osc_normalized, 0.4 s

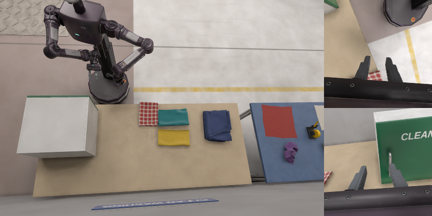R 370 113 1123, 94 21 -26, 21 -98 0, 49. L 372 333 1105, -2 -9 -100, -99 17 0, 33. Base. Camera 1057 692 2686, -34 3 -94, -21 97 10

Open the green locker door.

[0.000, 0.000, 0.000, 0.000, 0.000, 0.000, 0.12, 0.000, 0.000, 0.000, 0.000, 0.000, 0.000, 0.40, 0.065, -0.279, 0.067]
